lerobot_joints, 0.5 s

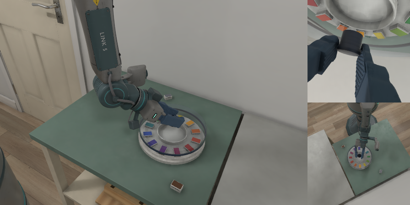R joints 49 50 124 8 -48 0, 411 -480 871, 44 -67 -60, 84 55 1, 30. Torso joints 236. Base. Camera -150 -476 1336, 79 9 -60, 14 -99 4
{"j1.pos": 49.1, "j2.pos": 50.5, "j3.pos": 124.3, "j4.pos": 8.1, "j5.pos": -48.3, "j6.pos": -0.5, "grip.pos": 33, "t1.pos": 236.0, "forward.pos": 0.0, "left.pos": 0.0, "turn_left.pos": 0.0}

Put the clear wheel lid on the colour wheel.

{"j1.pos": 48.9, "j2.pos": 52.9, "j3.pos": 123.1, "j4.pos": 8.2, "j5.pos": -49.5, "j6.pos": -0.3, "grip.pos": 23, "t1.pos": 236.1, "forward.pos": 0.1, "left.pos": -0.1, "turn_left.pos": 0.0}
